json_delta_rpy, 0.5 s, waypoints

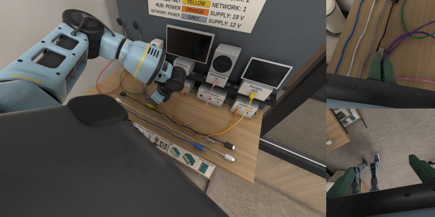R 433 -276 307, 0 0 -100, 0 -100 0, 110. L 445 409 50, -19 55 -82, 95 33 0, 3. Base. Head 44 50. Camera 171 54 520, 46 45 -77, 70 -71 0

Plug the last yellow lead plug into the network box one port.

{"left": {"position": {"x": 0.0, "y": 28.7, "z": 8.2}, "rotation": {"roll": 0.0, "pitch": 0.0, "yaw": -4.2}, "grip": 0.00}, "base": {"forward": -0.2, "left": 0.0, "turn_left": 0.0}, "head": {"pan": -0.1, "tilt": 0.0}}
